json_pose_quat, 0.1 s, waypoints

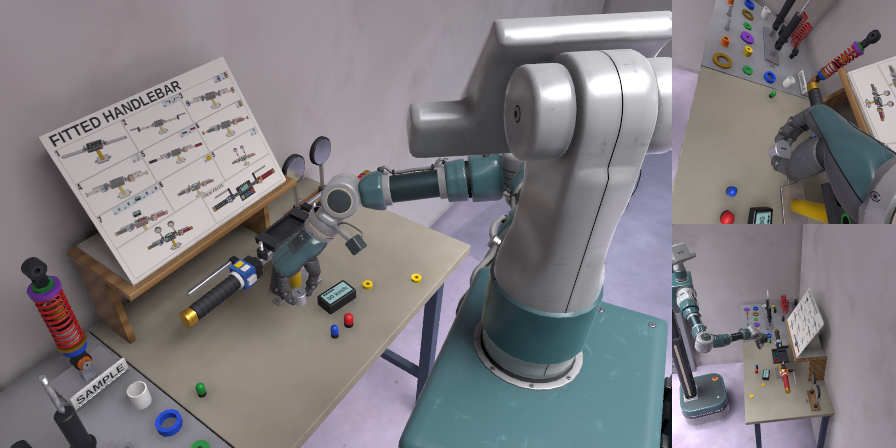R 479 -319 160, 2 -4 -100, 65 76 -2, 17, tips 15 29 124, 24 62 126, 6 62 126, -10 42 57, -22 41 52. Base. Camera 45 302 924, 38 -69 -62, -89 -46 -3
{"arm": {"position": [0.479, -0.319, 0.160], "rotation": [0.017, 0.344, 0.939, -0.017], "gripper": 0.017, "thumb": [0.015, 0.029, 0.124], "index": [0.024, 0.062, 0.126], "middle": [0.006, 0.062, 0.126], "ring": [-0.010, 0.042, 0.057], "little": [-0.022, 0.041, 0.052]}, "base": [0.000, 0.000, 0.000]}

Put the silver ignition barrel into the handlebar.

{"arm": {"position": [0.511, -0.352, 0.204], "rotation": [0.018, 0.321, 0.947, -0.020], "gripper": 0.003, "thumb": [0.017, 0.047, 0.119], "index": [0.022, 0.053, 0.123], "middle": [0.006, 0.052, 0.122], "ring": [-0.010, 0.041, 0.057], "little": [-0.021, 0.040, 0.052]}}
